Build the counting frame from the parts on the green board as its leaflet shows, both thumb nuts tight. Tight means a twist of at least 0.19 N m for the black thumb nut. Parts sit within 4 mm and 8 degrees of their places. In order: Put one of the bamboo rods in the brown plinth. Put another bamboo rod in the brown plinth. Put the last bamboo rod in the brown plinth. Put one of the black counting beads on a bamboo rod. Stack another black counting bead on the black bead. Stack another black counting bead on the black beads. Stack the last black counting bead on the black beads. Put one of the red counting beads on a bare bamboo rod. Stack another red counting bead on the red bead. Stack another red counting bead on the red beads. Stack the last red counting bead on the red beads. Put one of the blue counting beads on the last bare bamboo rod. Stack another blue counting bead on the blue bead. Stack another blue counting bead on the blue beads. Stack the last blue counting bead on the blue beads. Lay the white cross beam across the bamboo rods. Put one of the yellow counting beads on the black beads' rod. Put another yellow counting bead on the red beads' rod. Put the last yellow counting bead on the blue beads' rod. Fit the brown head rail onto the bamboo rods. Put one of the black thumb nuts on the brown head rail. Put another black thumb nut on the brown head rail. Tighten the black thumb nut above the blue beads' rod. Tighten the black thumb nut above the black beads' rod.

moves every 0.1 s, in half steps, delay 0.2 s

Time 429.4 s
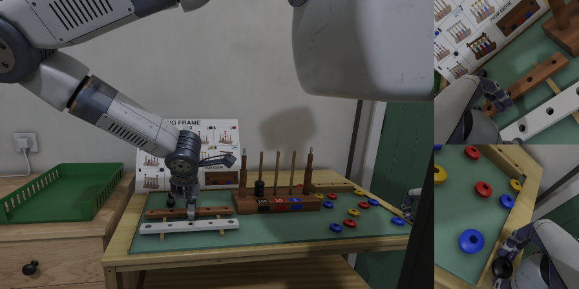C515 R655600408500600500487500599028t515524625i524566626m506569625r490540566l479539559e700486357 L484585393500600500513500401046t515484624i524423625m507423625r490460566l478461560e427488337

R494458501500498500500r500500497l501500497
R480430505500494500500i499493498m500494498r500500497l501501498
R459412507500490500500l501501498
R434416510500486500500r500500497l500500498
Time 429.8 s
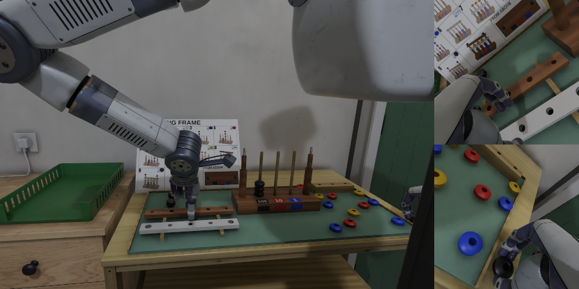C515 R654595408500600500486500599026t515526624i524566625m506569625r490540562l479539556e701480357 L484585393500600500513500401046t515484624i524423625m507423625r490460566l478461560e427488337

R413430513500482500500
R401446517500480500500r500501497l500500498
R395454517500480500500
R392456516500478500500
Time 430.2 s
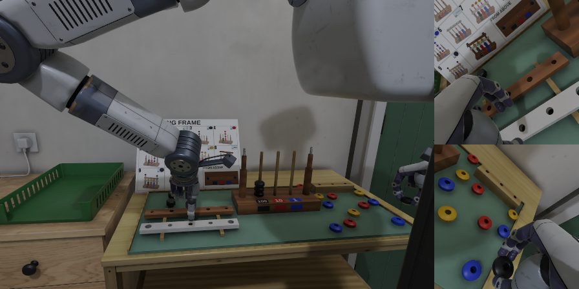C515 R643581410500600500477500597026t515526624i524566625m506568625r490540560l479540554e702475359 L484585393500600500513500401046t515484624i524423625m507423625r490460566l478461560e427488337

R394458516501480502500r499501499l500501499
R394458516501480502500
R392458516500480500500e465564546
R393456518500480500500t502514497r500501499l500501499e457564554
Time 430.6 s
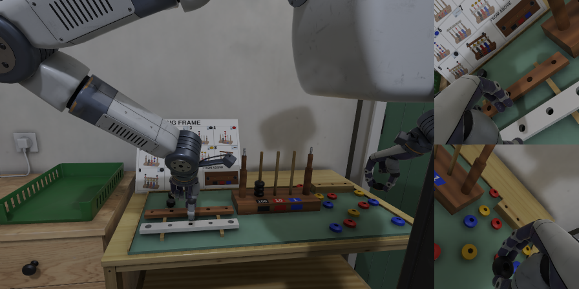C515 R619571414500600500462500593026t515526624i524566625m506568625r490541557l479541552e698488364 L484585393500600500513500401046t515484624i524423625m507423625r490460566l478461560e427488337

R394458520500480500500e449566556
R392458516498480501500e440568560
R392458516500480500500
R395458517500480500500
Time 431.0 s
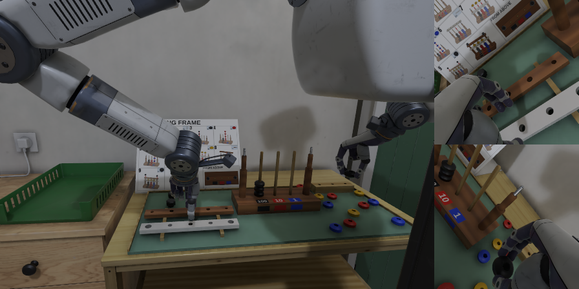C515 R597562417500600500450500586026t515527624i524566625m506569625r490542556l478542551e688502375 L484585393500600500513500401046t515484624i524423625m507423625r490460566l478461560e427488337

R393458518500480500500
R394460520500480500500
R391464524501480502500
R391468528501480502500e402516574
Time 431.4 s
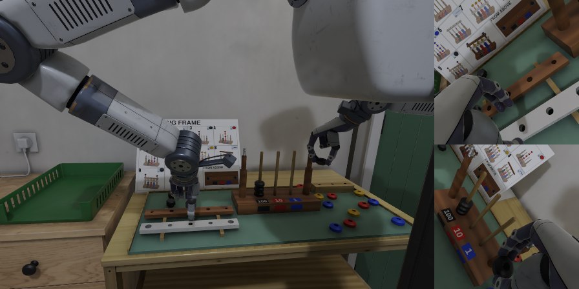C515 R579555420501600500439500580026t515527624i524566625m506569625r490542556l478542551e676510385 L484585393500600500513500401046t515484624i524423625m507423625r490460566l478461560e427488337

R392472530500480500500
R391474533500480500500
R394476533500480500500
R411486527501484502500
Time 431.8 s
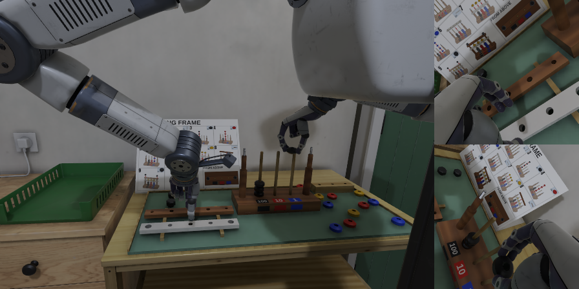C515 R557548425500600500429500570026t515527624i524566625m506569625r490542556l478542551e656514400 L484585393500600500513500401046t515484624i524423625m507423625r490460566l478461560e427488337

R440506518501490502500
R469516510501494502500
R488510503
hold
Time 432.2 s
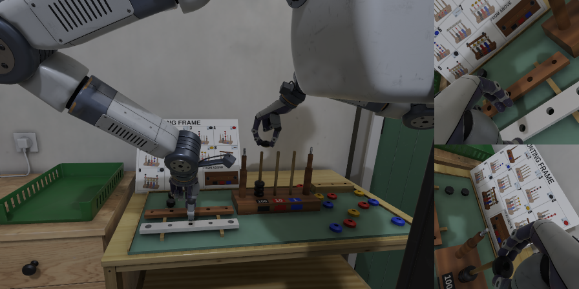C515 R538546431501600500421500561026t515527624i524566625m506569625r490542556l478542551e639515408 L484585393500600500513500401046t515484624i524423625m507423625r490460566l478461560e427488337

hold
R500500500
R500502500
R499506498
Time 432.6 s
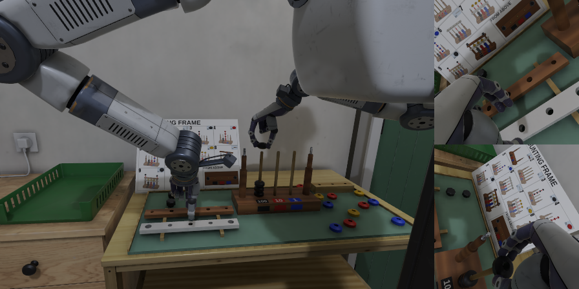C515 R537547431500600501420500561026t515527624i524566625m506569625r490542556l478542551e638515408 L484585393500600500513500401046t515484624i524423625m507423625r490460566l478461560e427488337

R501512497
R501518497
R500526500
R500546500
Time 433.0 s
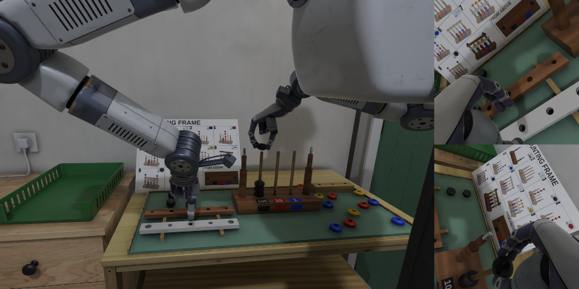C515 R537549431500600501420500561026t515527624i524566625m506569625r490542556l478542551e639516407 L484585393500600500513500401046t515484624i524423625m507423625r490460566l478461560e427488337

R500566500
R500576500
R500570500t501510498i499494499m500495499r500501500e500516482
R502548499500500500500t500503500i500498500m500498500
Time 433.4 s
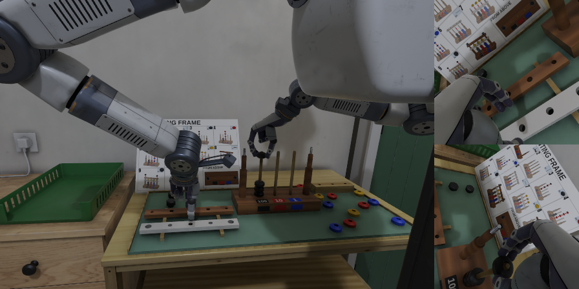C515 R537559431500600500421500561026t515527624i524566625m506569625r490542556l478542551e639520403 L484585393500600500513500401046t515484624i524423625m507423625r490460566l478461560e427488337

R502522499t500499500i500501500m500501500r500499500
Rt500497500i500503500m500503500r500499500
Rt500496500i500505500m500505500
Rt500492500i500510500m500509500r500500503l500498504
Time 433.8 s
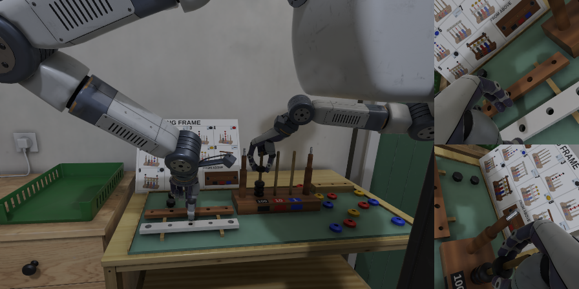C515 R537567431500600500420500561029t515525625i524567626m507570625r490542556l478542551e639521402 L484585393500600500513500401046t515484624i524423625m507423625r490460566l478461560e427488337

Ri500508500m500505500r500499504l500499503
Rt500496500r500499507l501498506
Ri500501500
R500484500r500500504l500500503
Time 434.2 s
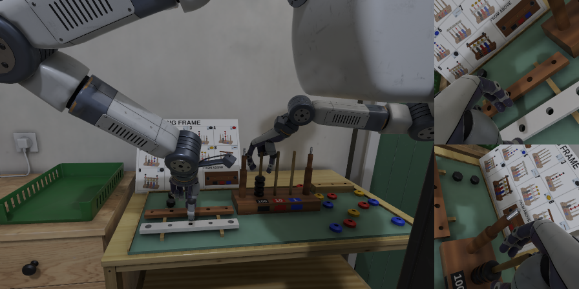C515 R537567431500600500421500561043t515518625i524576626m507577625r490541559l478540554e639521402 L484585393500600500513500401046t515484624i524423625m507423625r490460566l478461560e427488337

R500458500500498500500r500500502l500500502
R500426500r500500502
R502406499500496500500
R513410489500494500500
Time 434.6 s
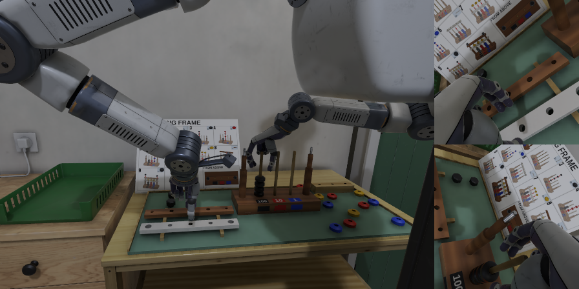C515 R537563431500600501420500560045t515517625i524577626m507577625r490541565l478540558e639520403 L484585393500600500513500401046t515484624i524423625m507423625r490460566l478461560e427488337

R536434474499492498500l500500501
R560472458499492498500
R578508449498492501500e585490468
R587536447498492501500
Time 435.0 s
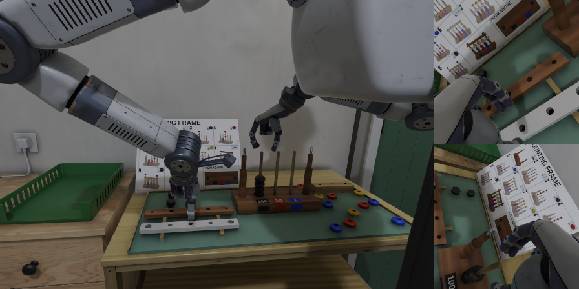C515 R542546427500600501418500557045t515517625i524577626m507577625r490541566l478539559e646514406 L484585393500600500513500401046t515484624i524423625m507423625r490460566l478461560e427488337

R590554452499490498500
R587562460499490498500
R586568467498490501500
R584570471498492501500
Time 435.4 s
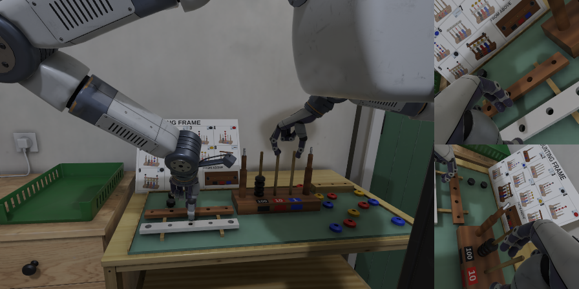C515 R559553418500600501414500552045t515517625i524577626m507577625r490541566l478539560e665512395 L484585393500600500513500401046t515484624i524423625m507423625r490460566l478461560e427488337

R584570471500492500500
R585570470500492500500
R585570470500490500500
R586570472500490500500
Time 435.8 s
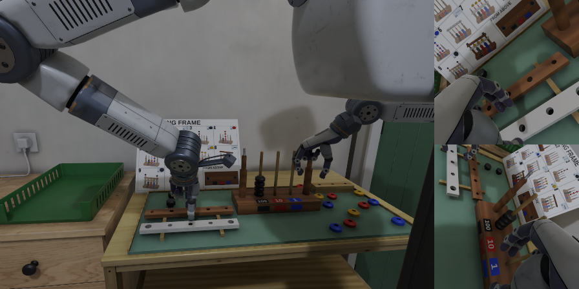C515 R574565412500600500412500547045t515517625i524577626m507577625r490541566l478539560e677509386 L484585393500600500513500401046t515484624i524423625m507423625r490460566l478461560e427488337

R586570472499492498500
R576564474500492500500
R562554477500494500500
R544536485500496500500
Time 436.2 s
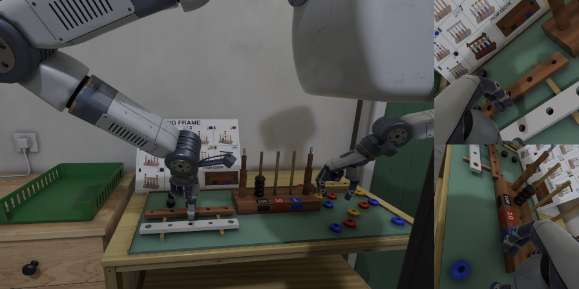C515 R593581406500600500409500541045t515517625i524577626m507577625r490541566l478539560e689500374 L484585393500600500513500401046t515484624i524423625m507423625r490460566l478461560e427488337

R522518491
hold
hold
hold
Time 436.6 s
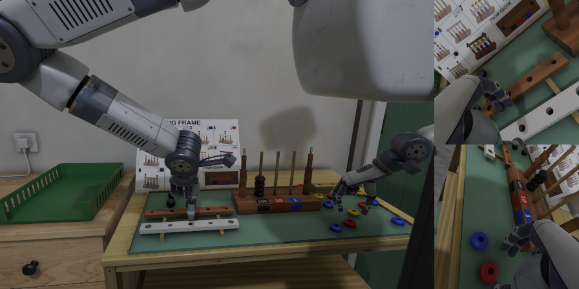C515 R601588403500600500408500538045t515517625i524577626m507577625r490541566l478539560e691498372 L484585393500600500513500401046t515484624i524423625m507423625r490460566l478461560e427488337

R498520501
R498540501t500502500i500499500
R497550499t500501500i500498500m500499500
R498548501t500506500i500494500m500495500
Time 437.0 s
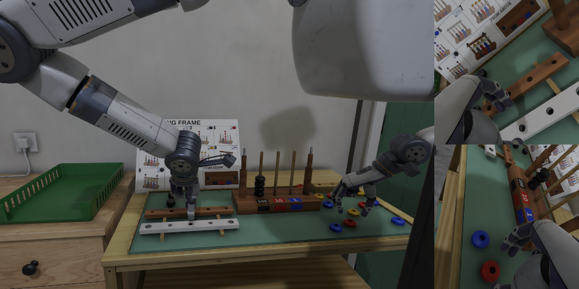C515 R601590403500600500408500539045t515517625i524577626m507577625r490541566l478539560e691498372 L484585393500600500513500401046t515484624i524423625m507423625r490460566l478461560e427488337

R500532500i500494500
R500514500t500505500i500494500m500495500
Rt500505500i500494500m500495500
R500500500t500505500i500494500m500495500
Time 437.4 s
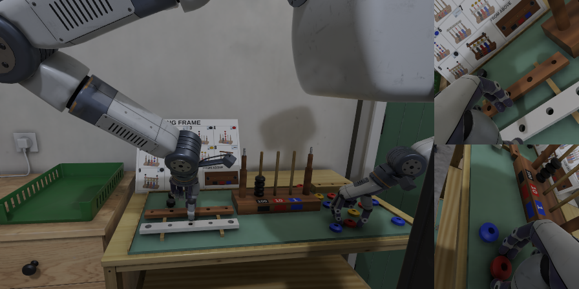C515 R600598403500600500408500539033t515523625i524570626m507572625r490541566l478539560e687504373 L484585393500600500513500401046t515484624i524423625m507423625r490460566l478461560e427488337

Rt500505499i500493499m500495500
Rt500503499i499497499m500499500
Rt501509498i499496499m500498499r500500499l501500499
Rt502515496i499495498m499496498r500500497l501500497
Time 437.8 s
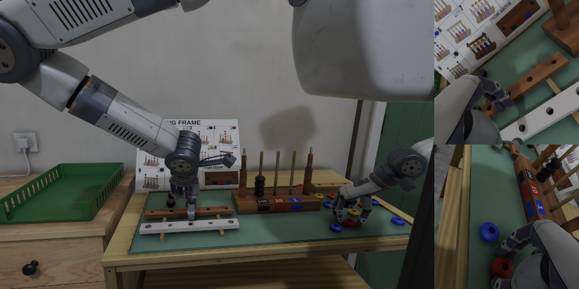C515 R600598403500600500408500539028t515524625i524566626m507568626r490541566l478539560e687504373 L484585393500600500513500401046t515484624i524423625m507423625r490460566l478461560e427488337

Rt502516496i499493498m499494498
R496486500i499492498m500493498r500500497l501500497
R487458504t501514497r500500497l501500497
R469432513e503480521
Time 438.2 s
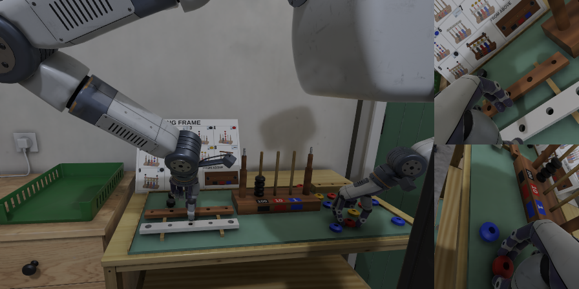C515 R600597403500600500408500539026t515526624i524566625m506568625r490540563l479539557e688503373 L484585393500600500513500401046t515484624i524423625m507423625r490460566l478461560e427488337

R448416521r500500497l500500498
R433412526
R426410527r500501497l500500498
R425410529
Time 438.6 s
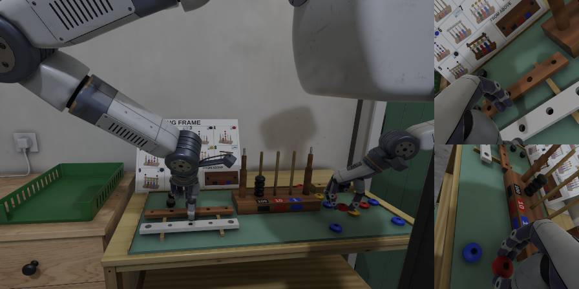C515 R593584406500600500408500539025t515526624i524565625m507568625r490540560l479539554e688501376 L484585393500600500513500401046t515484624i524423625m507423625r490460566l478461560e427488337

R425410529
R425414534r499501498l500501499
R423418542
R422426551
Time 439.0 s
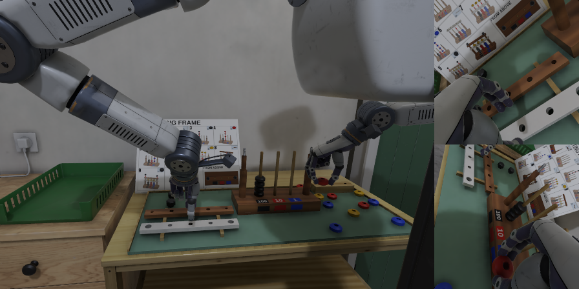C515 R578566412500600500408500538025t515526624i524565625m507568625r490541558l479539552e682503385 L484585393500600500513500401046t515484624i524423625m507423625r490460566l478461560e427488337

R423434562m499493497r500502499l500501499
R424438568
R425442570e423486571
R437462559
